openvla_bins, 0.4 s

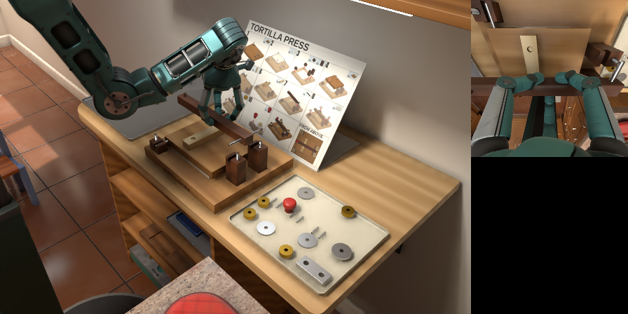R -40 -103 1081, -5 82 57, 19 57 -80, 29, tips 0 -20 151, 17 10 151, -25 14 153. Base. Camera 723, -1 -79 -61

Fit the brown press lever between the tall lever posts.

127 144 141 131 133 127 24 128 128 128 128 128 128 128 128 128 128 128 128
